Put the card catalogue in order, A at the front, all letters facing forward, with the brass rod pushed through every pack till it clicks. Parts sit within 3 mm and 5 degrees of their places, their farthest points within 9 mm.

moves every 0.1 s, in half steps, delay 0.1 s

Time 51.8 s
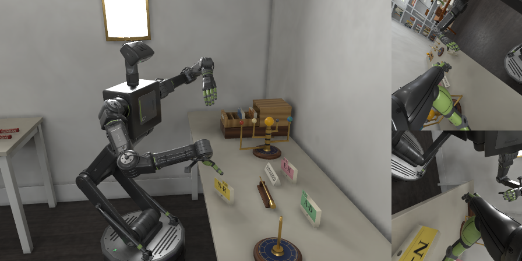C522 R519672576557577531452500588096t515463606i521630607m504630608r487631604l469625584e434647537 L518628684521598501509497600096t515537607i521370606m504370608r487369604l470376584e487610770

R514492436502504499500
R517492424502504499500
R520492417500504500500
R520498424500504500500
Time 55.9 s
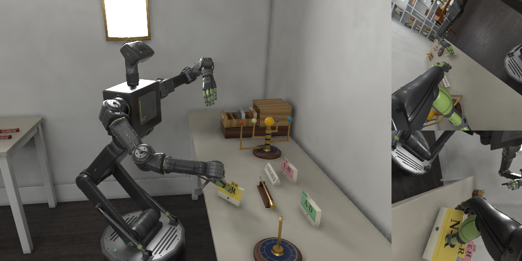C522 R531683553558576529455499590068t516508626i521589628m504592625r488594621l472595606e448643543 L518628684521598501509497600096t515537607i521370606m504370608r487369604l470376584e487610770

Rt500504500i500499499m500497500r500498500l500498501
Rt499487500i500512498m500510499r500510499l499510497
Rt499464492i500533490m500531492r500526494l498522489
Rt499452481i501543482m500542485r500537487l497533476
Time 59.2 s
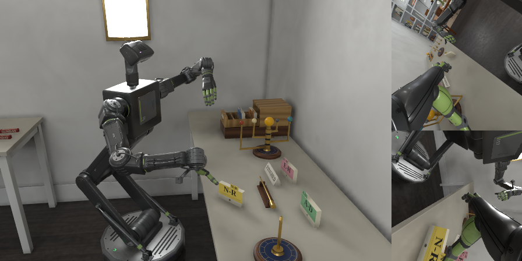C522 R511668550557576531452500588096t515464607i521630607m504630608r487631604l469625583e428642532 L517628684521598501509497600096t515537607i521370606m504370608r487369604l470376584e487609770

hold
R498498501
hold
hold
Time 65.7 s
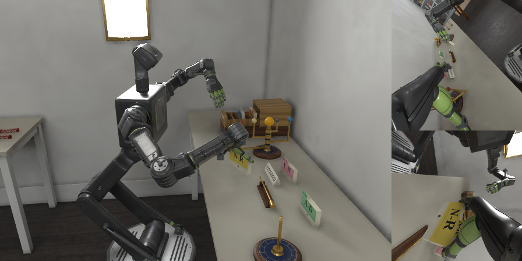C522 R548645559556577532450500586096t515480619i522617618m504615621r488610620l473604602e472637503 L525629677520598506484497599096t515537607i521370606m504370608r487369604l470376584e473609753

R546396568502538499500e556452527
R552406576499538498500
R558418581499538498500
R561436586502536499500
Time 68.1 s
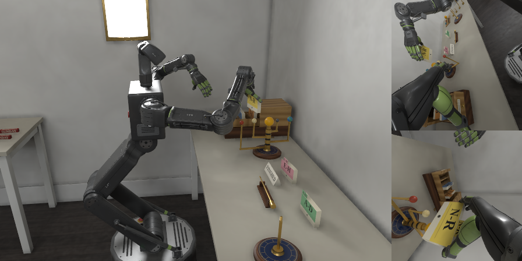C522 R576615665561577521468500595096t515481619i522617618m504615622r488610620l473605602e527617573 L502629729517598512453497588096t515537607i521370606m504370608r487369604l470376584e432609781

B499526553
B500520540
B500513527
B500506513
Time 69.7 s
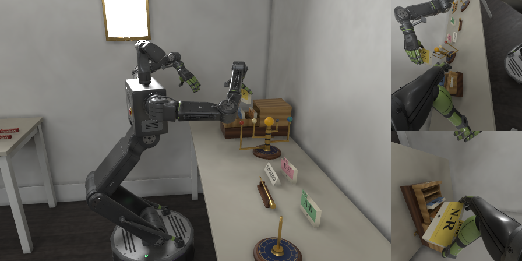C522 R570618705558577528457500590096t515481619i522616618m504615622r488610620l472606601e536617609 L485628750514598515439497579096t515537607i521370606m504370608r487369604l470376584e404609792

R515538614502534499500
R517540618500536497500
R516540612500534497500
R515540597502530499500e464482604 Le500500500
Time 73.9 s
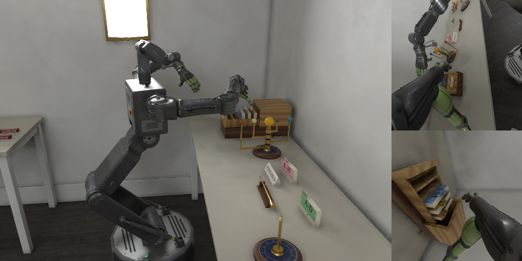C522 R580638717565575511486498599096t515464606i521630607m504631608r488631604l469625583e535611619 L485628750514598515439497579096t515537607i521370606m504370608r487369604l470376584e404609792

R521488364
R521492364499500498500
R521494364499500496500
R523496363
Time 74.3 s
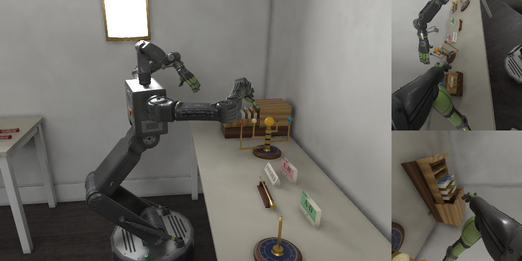C522 R585635688567573512485498599096t515464606i521630607m504631608r488631604l469625583e534612592 L485628750514598515439497579096t515537607i521370606m504370608r487369604l470376584e404610792

R523498366499500498500e459504404
R523500366499498498500
R521504367499498496500
R521508367
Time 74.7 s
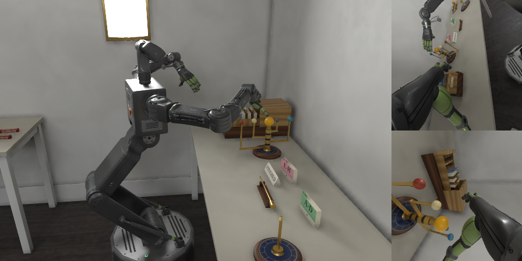C522 R590635659569571513483499599096t515464606i521630607m504631608r488631604l469625583e525614570 L485628750514598515439497579096t515537607i521370606m504370608r487369604l470376584e404609792

R521508367500500497500
R522514369500500497500
R522520372499500496500
R518532374
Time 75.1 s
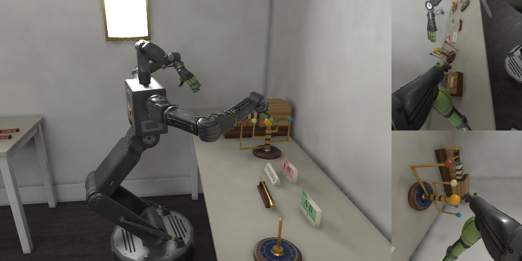C522 R596638630571569513483498599096t515464606i521630607m504631608r488631604l469625583e513617555 L485628750514598515439497579096t515537607i521370606m504370608r487369604l470376584e404609792

R517544380498498497500e458504466
R517566392499498496500e467506474
R516586408
R518598428499500498500
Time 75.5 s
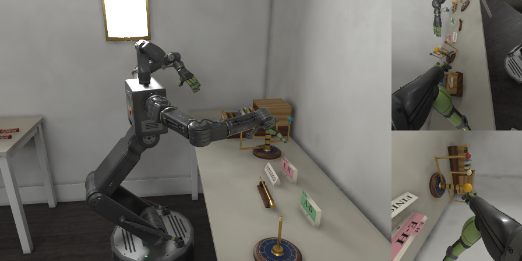C522 R600650605573567514483499598096t515464606i521630607m504631608r488631604l469625583e504619547 L485629750514598515439497579096t515537607i521370606m504370608r487369604l470376584e404609792

R519596447498498497500
R520580469
R518556484
R511530495
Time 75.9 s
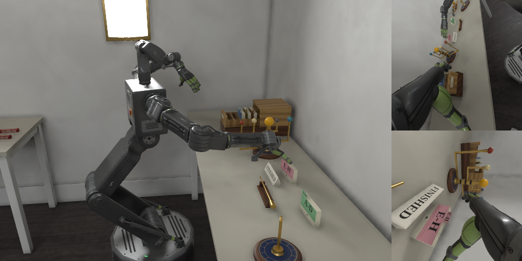C522 R605669594574566514482500598096t515463606i521630607m504630608r488631604l469625583e504625548 L485628750514598515439497579096t515537607i521370606m504370608r487369604l470376584e404609792

R503510500
hold
R498496501
hold
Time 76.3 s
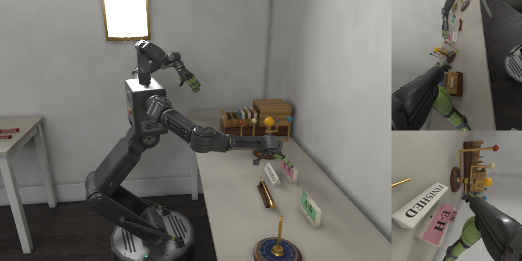C522 R606672594574566513482500598096t515463606i521630607m504630608r488631604l469625583e505627549 L485628750514598515439497579096t515537607i521370606m504370608r487369604l470376584e404609792

hold
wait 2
R500498503
R498498504
hold
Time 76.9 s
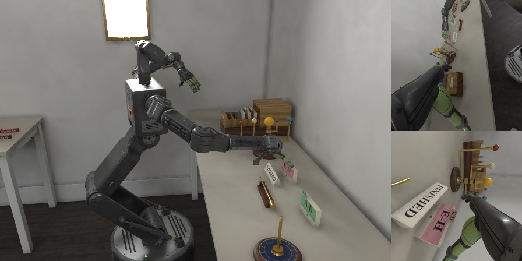C522 R606672594574566513482500598096t515463606i521630607m504630608r488631604l469625583e506627549 L485628750514598515439497579096t515537607i521370606m504370608r487369604l470376584e404609792

hold
hold
R508510501502502499500t500505505i500495505m500495505r500495505l501496505
R518524502
R522532504502502499500i500494505m500495504l501496505
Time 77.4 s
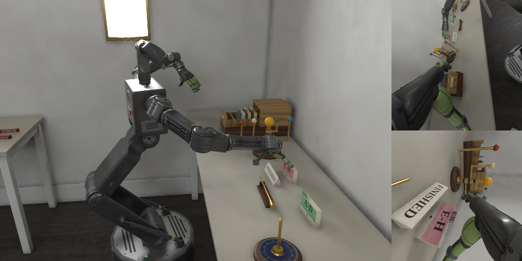C522 R607673594574566513483500598096t515464607i521629608m504630609r488630605l470624584e506627550 L485628750514598515439497579096t515537607i521370606m504370608r487369604l470376584e404609792

R522534504t500503503i500493505m500494504r500495504l502495505
R518530504i500493505m500494504r500495504l501495505
R512522504t500503502i500494504m500495504r500495504l501495504e514506517
R506510501t500503502i500495504m500496504r500495504l500496504e509498509
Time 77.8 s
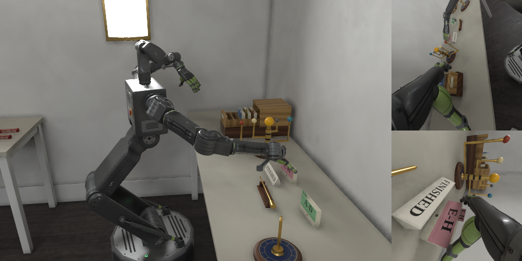C522 R612681595574566513483499599096t515470612i521621615m504622615r488623611l472618592e510632555 L485628750514598515439497579096t515537607i521370606m504370608r487369604l470376584e404609792

Rt500499499i500495503m500496503r500495504l500496503e502500503
Rt500497498i500500499m500495504r500494504l500497503
Rm500494503r500494504l500495504
Ri500503498m500494503r500494503l500495504
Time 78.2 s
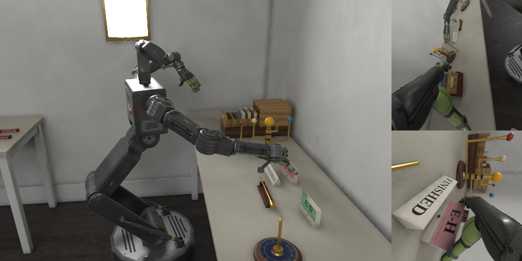C522 R613682595574565513483499599096t515470612i521616618m504617619r488617616l472613596e512632556 L485628750514598515439497579096t515537607i521370606m504370608r487369604l470376584e404609792

R498498501i500503499m500494503r500494503
Rt500504502i500501500m500499500r500499500l500499500
Rt500510506i500496502m500498500
Rt500515508i500492503m500497500
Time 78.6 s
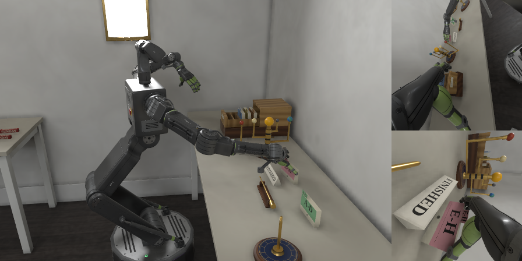C522 R613683595574565513484499599096t515469612i521620616m504611623r488610620l472608600e512632556 L485628750514598515439497579096t515537607i521370606m504370608r487369604l470376584e404609792

Rt500514507i500492503m500496501
Rt500513505i500491504m500491503r500497502l500497502
Rt500514504i499491504m500488503r500495503l500496503
R498494501t500513504m500487503
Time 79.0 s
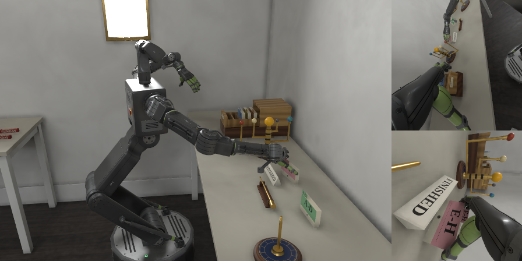C522 R613683595575565513484499599096t515477617i521614618m504612622r488611619l472608599e512632556 L485628750514598515439497579096t515537607i521370606m504370608r487369604l470376584e404609792

R498476501i499490504l500498502
R496452505
R493420517t497512504m501488503
R486396529
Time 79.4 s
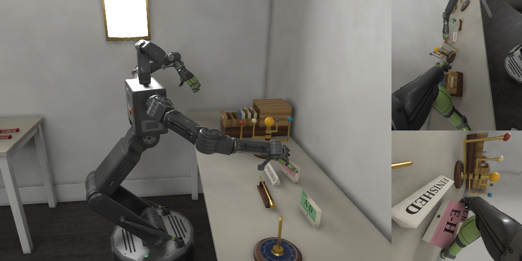C522 R613678596574566513483499599096t517479618i521614619m503611623r488607621l471605602e511630555 L485628750514598515439497579096t515537607i521370606m504370608r487369604l470376584e404609792

R481384543500502500500t495511503i500489505m501487503
R479382549e494456487
R478382555500502500500e498460494
R477386561500502500500t496510502i499488504e506462501
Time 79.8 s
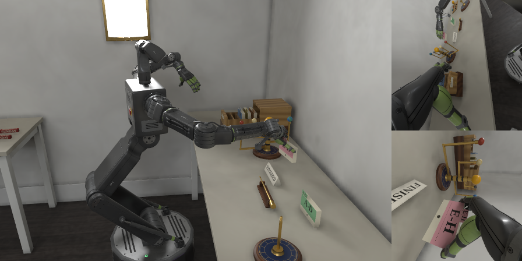C522 R609654604575565512484499599096t516479619i522614619m504612623r488607621l471604602e509621552 L485628750514598515439497579096t515537607i521370606m504370608r487369604l470376584e404609792

R474394570500502500500
R468402579500502500500
R463416590500502500500
R462428598
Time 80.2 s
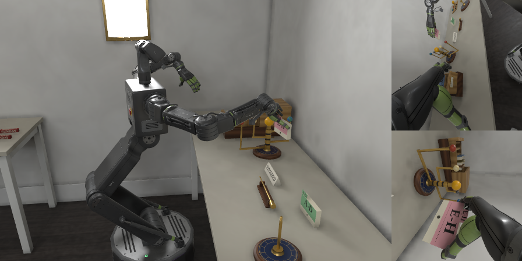C522 R603632619575566511486500599096t516478618i522613619m504611624r488607621l471604602e511614553 L485628750514598515439497579096t515537607i521370606m504370608r487369604l470376584e404609792

R458442606500502500500t496510502
R457452612502504499500e533470540
R456464615e535470546
R453472617e538474554
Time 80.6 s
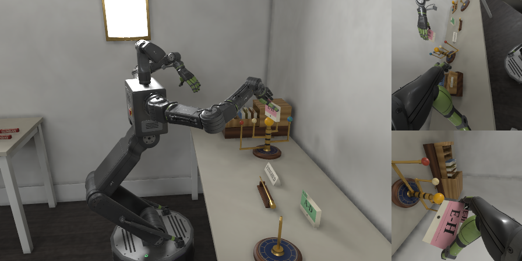C522 R595619642575565509488500599096t515478618i522613619m504611624r488607621l471604602e518608560 L485628750514598515439497579096t515537607i521370606m504370608r487369604l470376584e404609792

R453480617500502500500e538476561
R453486617e538474571
R453494617501502502500e537476579
R451496618
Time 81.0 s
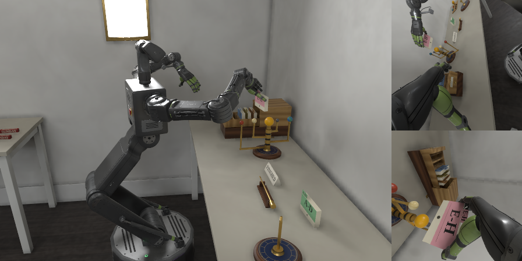C522 R585615668575566508489500599096t515478618i522613619m504611624r488607621l471604602e526603574 L485629750514598515439497579096t515537607i521370606m504370608r487369604l470376584e404609792

R452500615502502499500
R453504617
R453506617500502500500e519484607
R454510614500502500500t498509503i498489504m501487502e510482608
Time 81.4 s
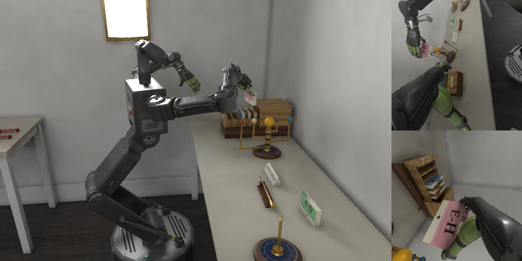C522 R574615695575566508490500600096t515478618i522613619m504611624r488607621l471604602e533599595 L485628750514598515439497579096t515537607i521370606m504370608r487369604l470376584e404609792

R455518613502502499500
R454528611502502499500
R457546602
R462564591
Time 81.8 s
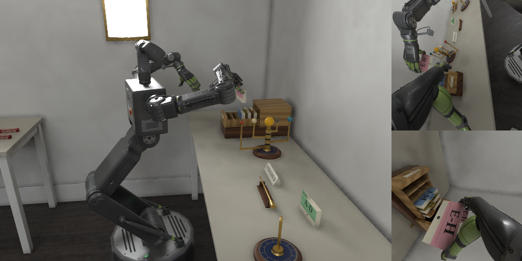C522 R564620720575566506492500600096t515477618i521612620m504610624r488607621l471604602e534597619 L485629750514598515439497579096t515537607i521370606m504370608r487369604l470376584e404609792

R472578574502500499500e488534577
R480582558
R492570537
R499552520
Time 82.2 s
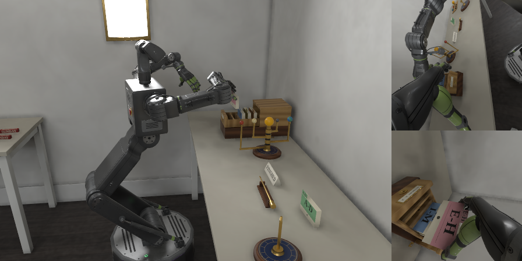C522 R558637738575566505493500600096t515477618i521612620m504610624r488607621l471604602e531605636 L485629750514598515439497579096t515537607i521370606m504370608r487369604l470376584e404609792

R502528506
R500508500
R499500496
hold
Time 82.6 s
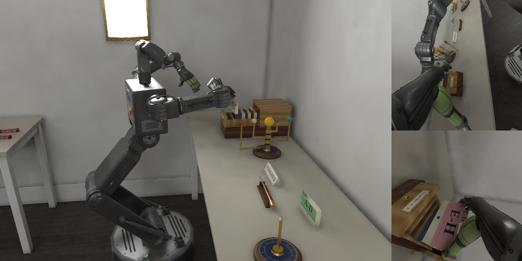C522 R558644741575566506493500600096t515477618i521612620m504610624r488607621l471604602e531609639 L485628750514598515439497579096t515537607i521370606m504370608r487369604l470376584e404609792

hold
R499496498500502500500
hold
hold
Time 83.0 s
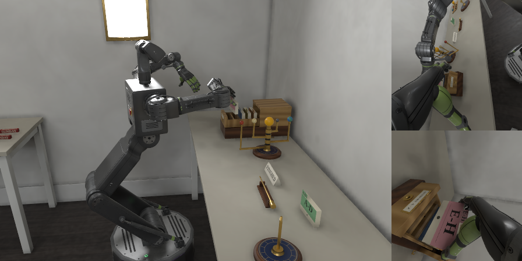C522 R558645741575566505493500600096t515477618i521612620m504610624r488607621l471604602e531610639 L485629750514598515439497579096t515537607i521370606m504370608r487369604l470376584e404609792

hold
hold
R498496494
hold
hold
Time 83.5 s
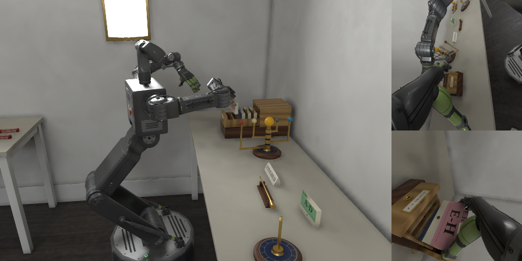C522 R558645741575566505494500600096t515477618i521612620m504610624r488607621l471604602e531610639 L485629750514598515439497579096t515537607i521370606m504370608r487369604l470376584e404609792

Ri498488504m502487503
R498498497
hold
R506504498501502502500
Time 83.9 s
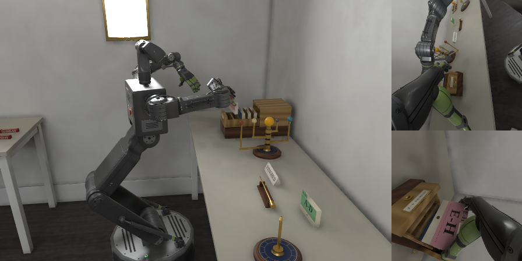C522 R558645741575566505494500600096t515477618i521612620m505610625r488607621l471604602e531610639 L485629750514598515439497579096t515537607i521370606m504370608r487369604l470376584e404609792

R516514501502504506500
R520524503503506508500
R515528504503506505500
R508526501502502503500
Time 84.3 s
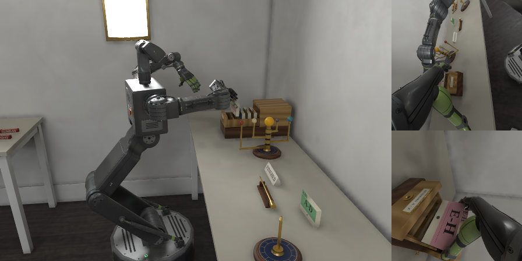C522 R562649742572569503497498600096t515477618i521612620m505610625r488607621l471604602e530612640 L485629750514598515439497579096t515537607i521370606m504370608r487369604l470376584e404609792

R502522499
R500524497
R498526497
R498528497
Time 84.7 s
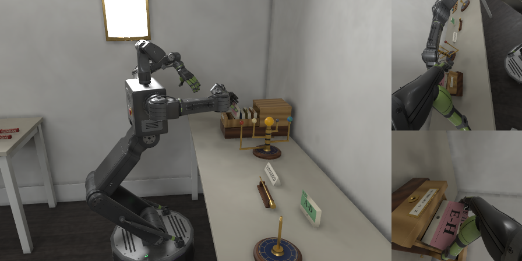C522 R563655742572570503498498600096t515477618i521612620m505610625r488607621l471604602e530616640 L485629750514598515439497579096t515537607i521370606m504370608r487369604l470376584e404609792

R498536497e498514504
R499542498
R502528499
R498516497
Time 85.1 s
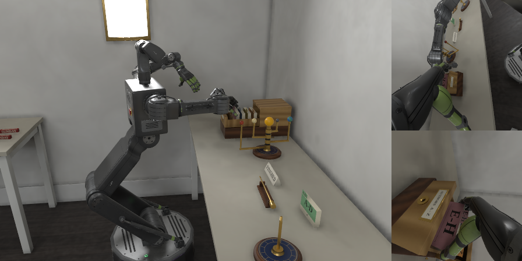C522 R563662742572570503499498600096t517476617i520611620m503609625r488607621l471604602e530619641 L485629750514598515439497579096t515537607i521370606m504370608r487369604l470376584e404609792

R499506496t495511503i500489503m502488501
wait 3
Rt498506502i500495502m501494501
R502502496t501500500i500500501m500500501
R499500496t500498499i500502499m500502499r500502499l500502498
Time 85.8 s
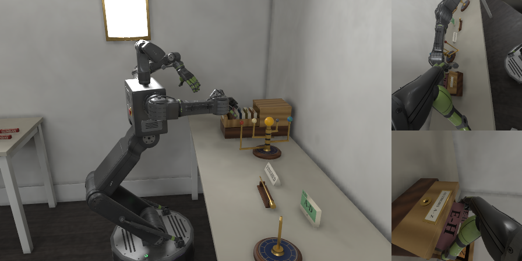C522 R562663742572569502499498600096t515476617i521611620m503610624r488607621l471604602e529620642 L485628750514598515439497579096t515537607i521370606m504370608r487369604l470376584e404609792

R498496497t501496497i500503497m500503497r500505498l500504497
R491482494t501492494i500510492m501514488r500516489l499515488
R482462488t499487486i500517486m501519483r500519487l498517485
R470438472502502499500t499491491i500513490m501517484r500514489
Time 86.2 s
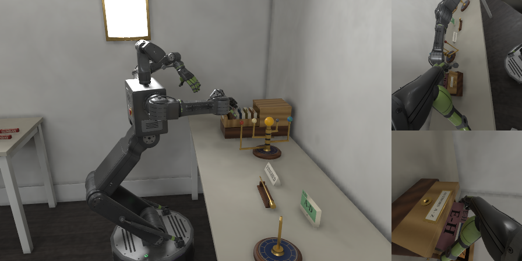C522 R562662742572570503498498600096t517472614i521617617m503616620r488613618l471610598e530620641 L485629750514598515439497579096t515537607i521370606m504370608r487369604l470376584e404609792

R465424451500504500500m500508493r500510492
R474432423500508500500t499500500m500501500l499504495e517454441
R490446397500512500500m500499502l499504495
R500454382498512501500
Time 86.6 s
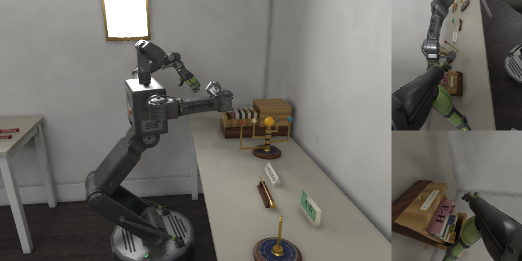C522 R556649732572569501501497600096t516463605i521629607m504632607r488630606l470621589e533612632 L485629750514598515439497579096t515537607i521370606m504370608r487369604l470376584e404610792

R500456380500514503500l499504495
R500458380500514500500
R500458380500514500500e496476402
R502458378498514501500e488472400
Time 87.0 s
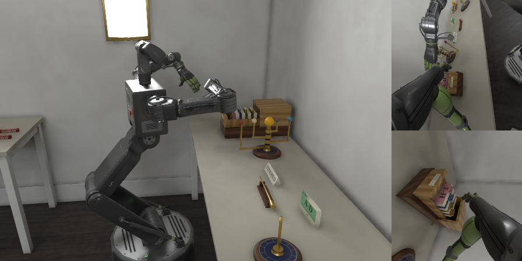C522 R556639707572569495510497599096t515464606i521629607m504631608r488631605l470624585e536607611 L485628750514598515439497579096t515537607i521370606m504370608r487369604l470376584e405610792

R501458381498514501500e481474401
R500462387498514501500
R502462396498512501500
R501472418498508501500
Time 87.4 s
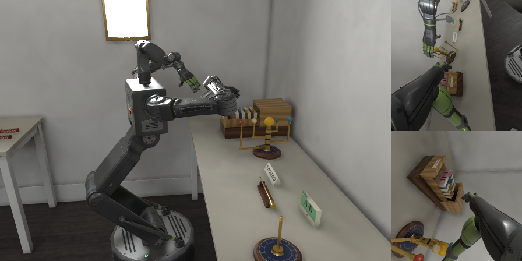C522 R556631681571569488519497598096t515464606i521629607m504631608r488631605l469624585e532602589 L485629750514598515439497579096t515537607i521370606m504370608r487369604l470376584e404609792

R500480441
R500488466
R500494486500502500500
hold
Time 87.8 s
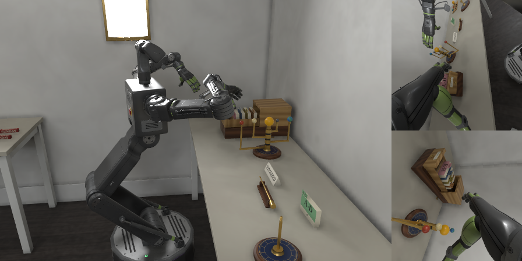C522 R557626668570570486523497597096t515464606i521629607m504631608r488631605l469624585e527602577 L485628750514598515439497579096t515537607i521370606m504370608r487369604l470376584e404609792

hold
R499498498
hold
B500499498
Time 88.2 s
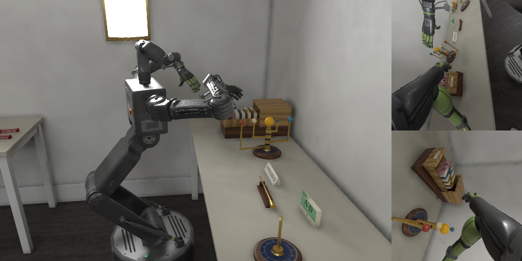C522 R557626668570570485523497597096t515464606i521629607m504631608r488631605l469624585e527602577 L485629750514598515439497579096t515537607i521370606m504370608r487369604l470376584e404609792

B500494491
B501488482
B501482472
R503500490 B502476463
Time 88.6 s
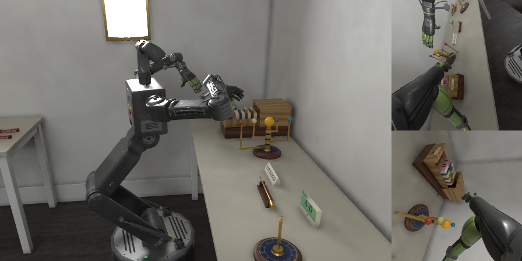C522 R558626660570569482527498596096t515464606i521629607m504631608r488631605l469624585e526602572 L489629745515598514442497581096t515537607i521370606m504370608r487369604l470376584e409609790

B502470454
B502466447
B501462440
B501458434
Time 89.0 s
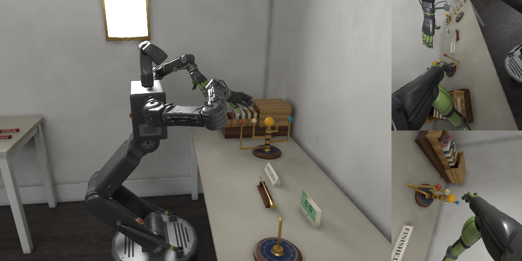C522 R562626628566570472541498591096t515464606i521629607m504631608r488631605l469624585e518602547 L507629722517598512455497589096t515537607i521370606m504370608r487369604l470376584e431609780

B501454429
B501451425
B501449421
B501449420
